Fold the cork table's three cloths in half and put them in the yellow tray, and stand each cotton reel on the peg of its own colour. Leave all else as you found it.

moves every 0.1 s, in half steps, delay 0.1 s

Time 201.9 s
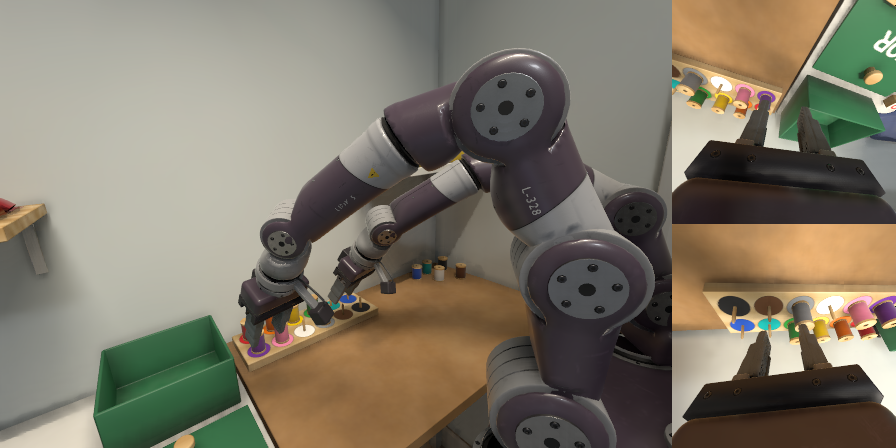C515 R503590420459583538433500426041e587513382 L468578367467588533428500430041e544495324

R580500545502508499500
R582500544500508497500
R580500545500506497500
R580502545500508500500
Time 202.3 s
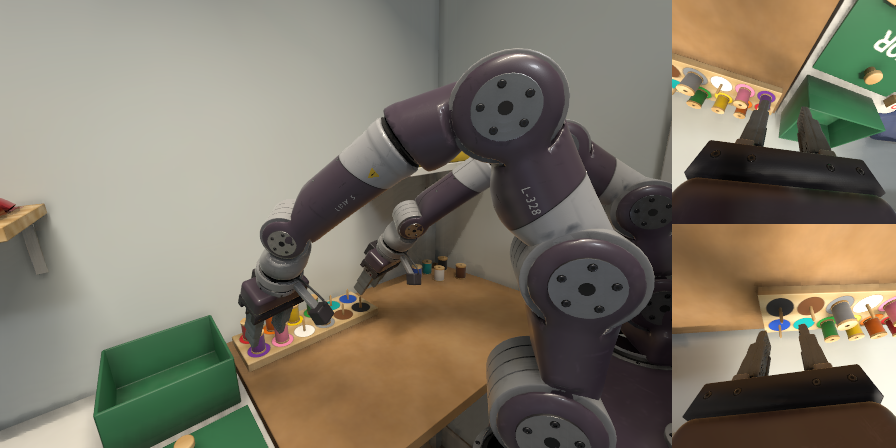C515 R520590429461583540429500429041e597508384 L468578367467588534428500430041e544495324

R580502545500508500500
R580502545500508500500
R579502546500510497500
R579504546500510497500
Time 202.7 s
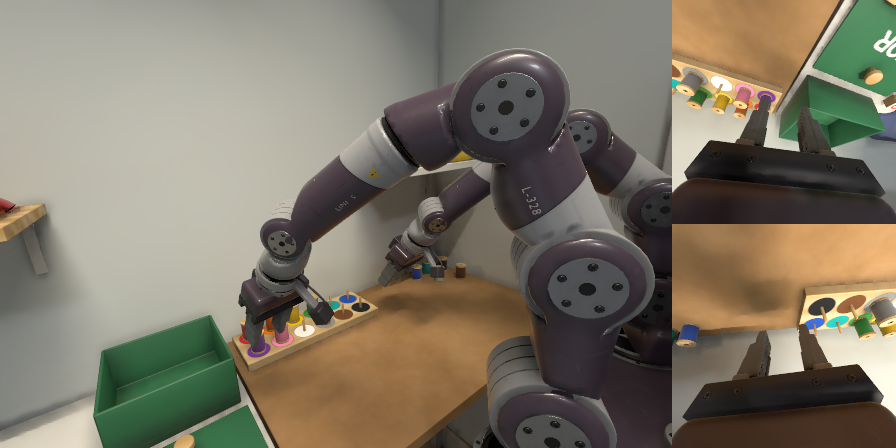C515 R536591438462583541426500433041e606504386 L468578367467588534428500430041e544495324

R577506547502512499500
R578508549500512500500
R580508548500512500500
R580508548502512499500
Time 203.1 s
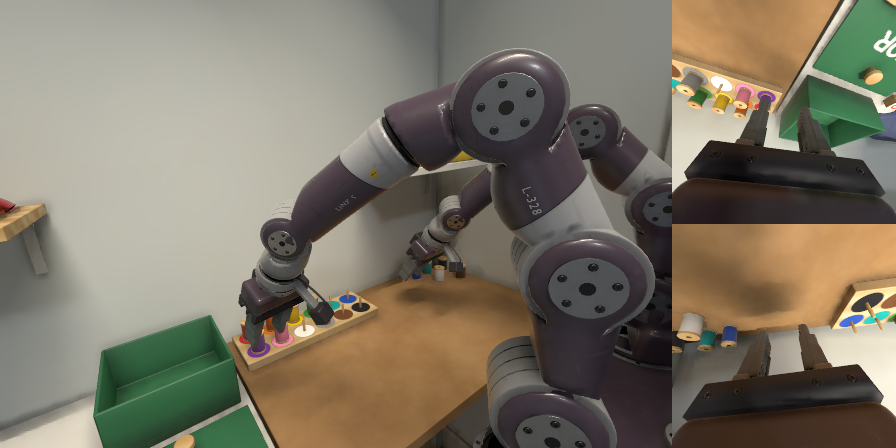C515 R552593448466583544421500439041e613502388 L468578367467588534428500430041e544495324

R577506547502512499500
R577506547502512499500
R578508549500512497500
R575508552500512497500
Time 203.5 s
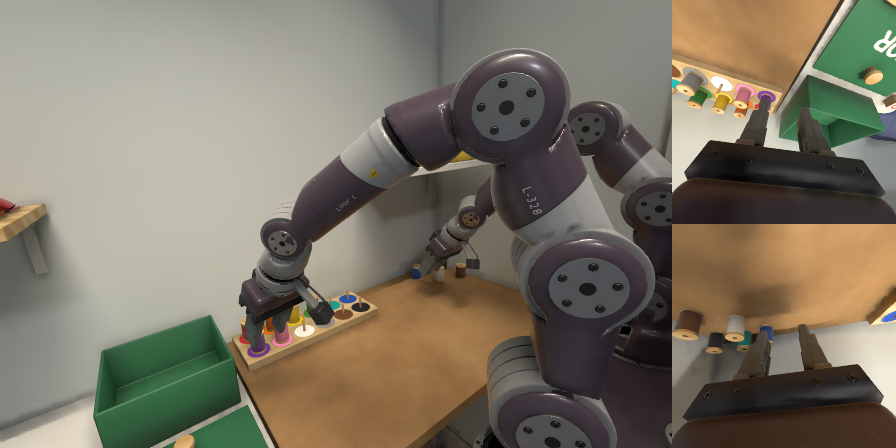C515 R568595458469583547416500446041e618501391 L468578367467588534428500430041e544495324

R567512551500512500500
R559514547500512500500
R545512541502508499500
R532508531502506499500
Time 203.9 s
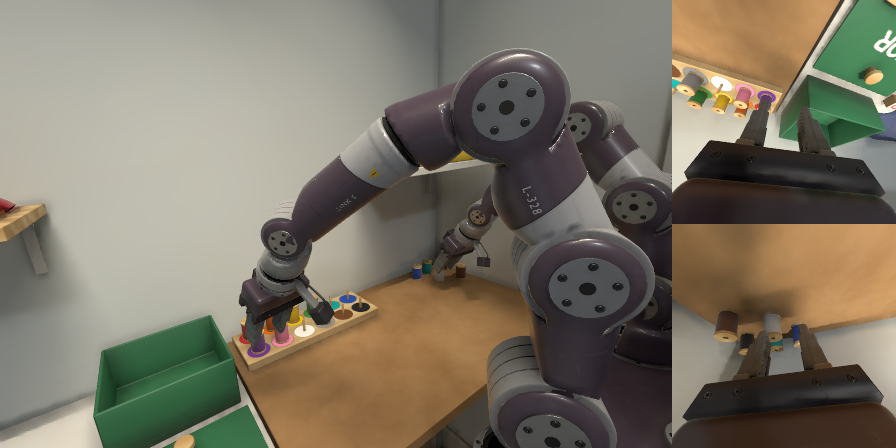C515 R580598468474583549412500453041e620500397 L468578367467588533428500430041e544495324

R520504517
hold
hold
hold
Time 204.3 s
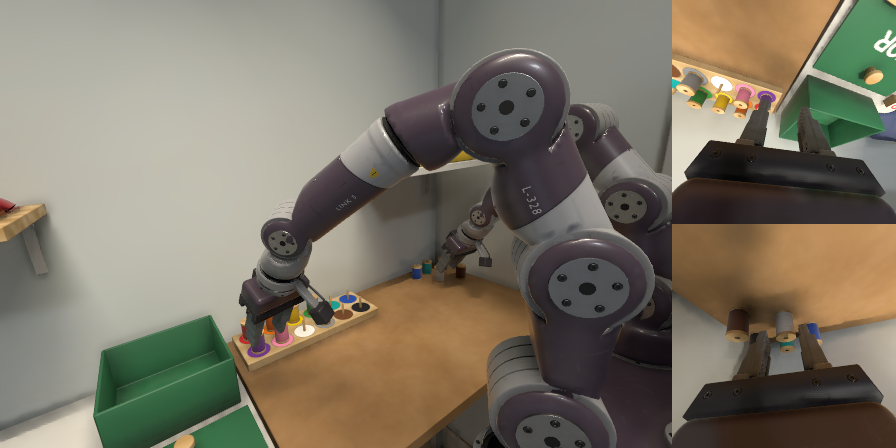C515 R583599471475583550411501454041e620501400 L468578367467588533428500430041e544495324

hold
R500502506
R498508510
R496514511
R496518514
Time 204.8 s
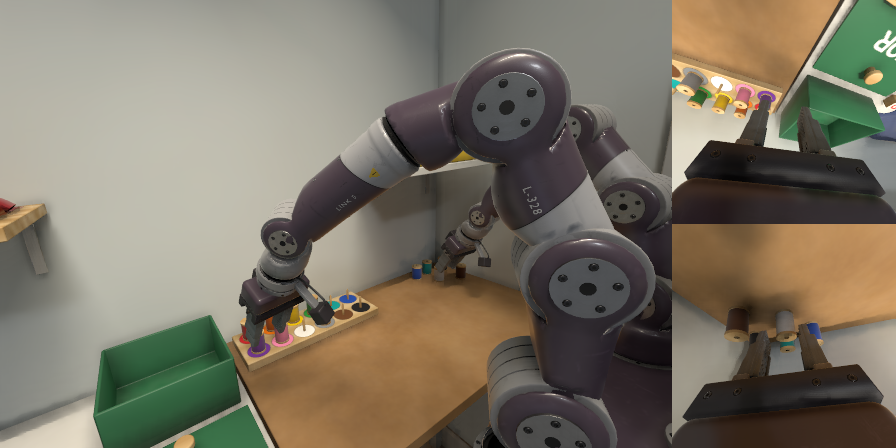C515 R583600472475583550411501454041e619501401 L468578367467588533428500430041e544495324

R495520515
R495518515
R495516515
R496514514
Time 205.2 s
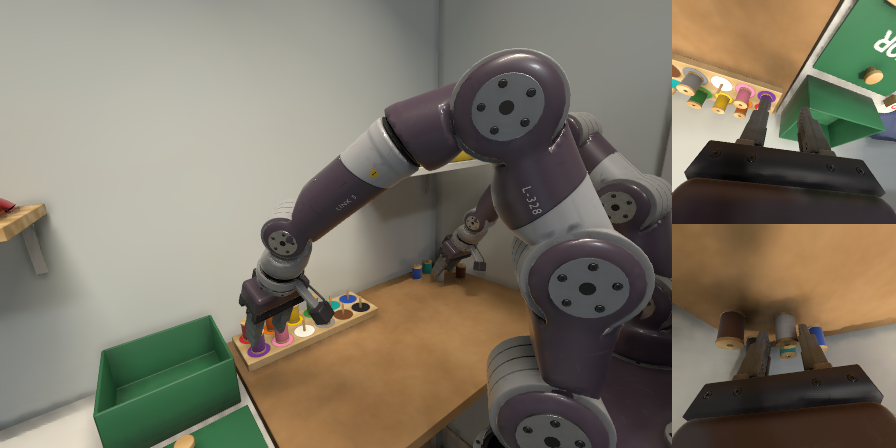C515 R581604475475583550411501454041e617504406 L468578367467588533428500430041e544495324

R498510510
R498508507
hold
hold
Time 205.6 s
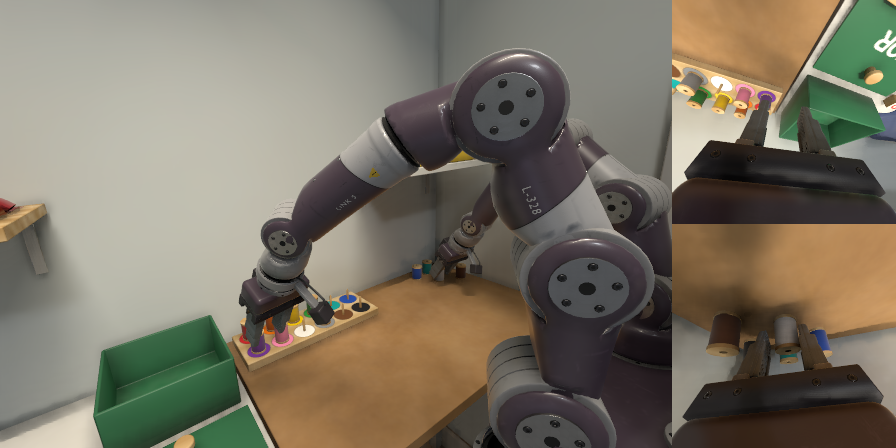C515 R580607478475583550411501454041e616507408 L468578367467588533428500430041e544495324

hold
hold
hold
R500498497
hold
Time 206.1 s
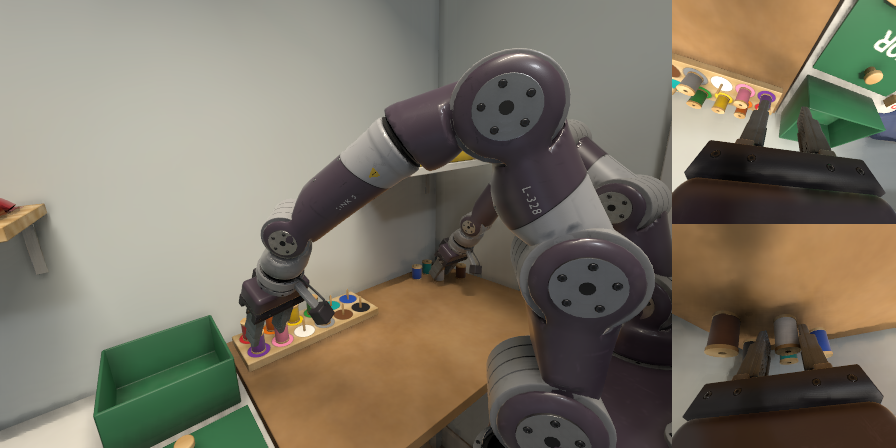C515 R580607478475583550411501454041e616507409 L468578367467588533428500430041e544495324

hold
hold
R502498499500500500497
hold
R502498499500500500497
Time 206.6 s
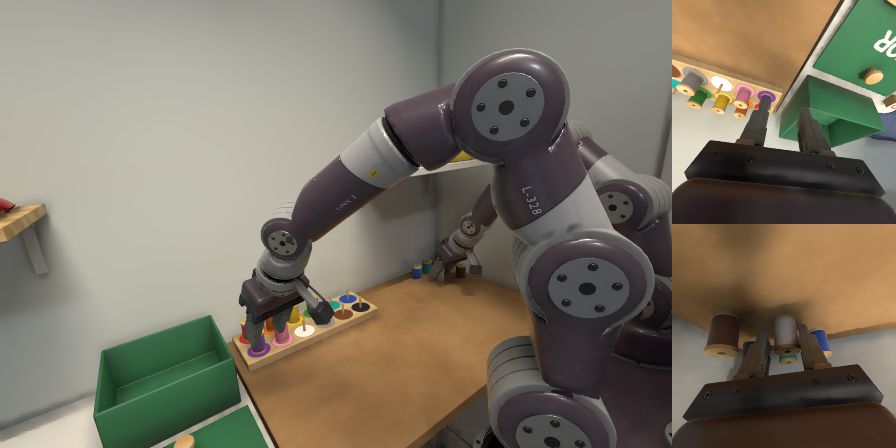C515 R580607478475583550411501454038e616507408 L468578367467588533428500430041e544495324

hold
R502498499501500502497
hold
R502498499500500500497
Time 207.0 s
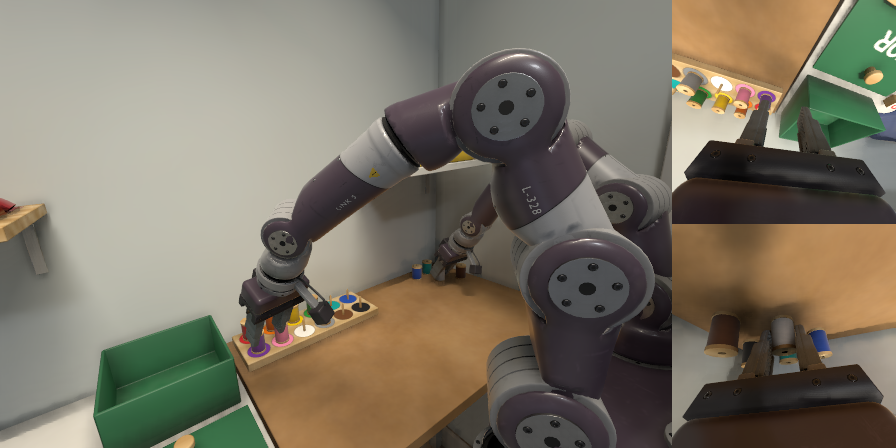C515 R580607478475583550411500454032e616507408 L468578367467588533428500430041e544495324

hold
R500500497500500500497
hold
hold
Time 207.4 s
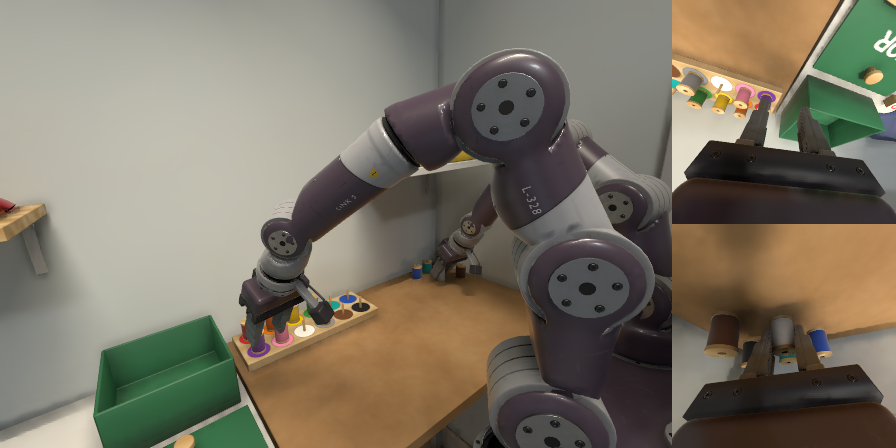C515 R580607478475583550411500454030e616507408 L468578367467588533428500430041e544495324

hold
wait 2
R502484490
R500468479500498500500e506472479 Le500502500
R495452463500494500500e508460467 Le500504500
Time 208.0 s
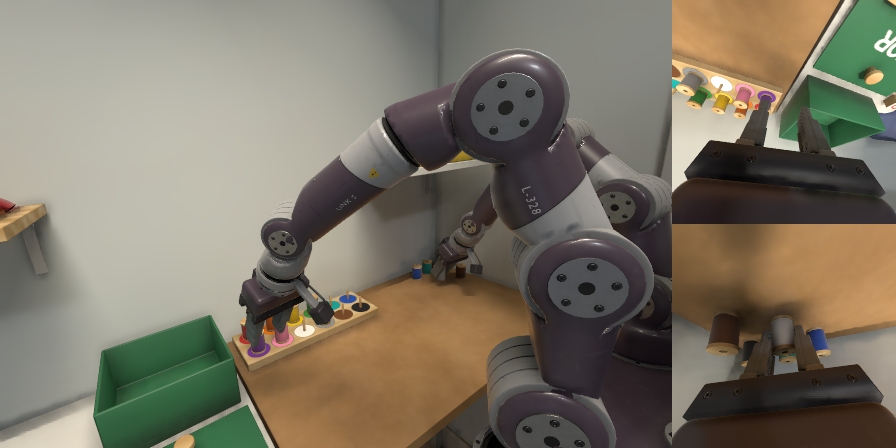C515 R580605477474583550411500454030e616507407 L468578367467588533428500430041e544495324

R487450448500492500500
R475456440500490500500
R462466440500490500500
R445478444500490500500
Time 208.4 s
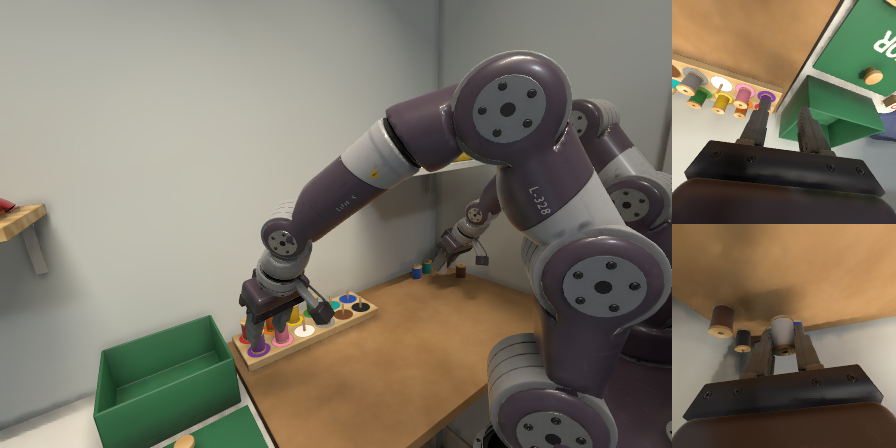C515 R577596466471583548414501449030e619499398 L468578367467588533428500430041e544495324

R435486448499492498500
R430492449497492500500
R429492450498490501500
R429492450500490503500
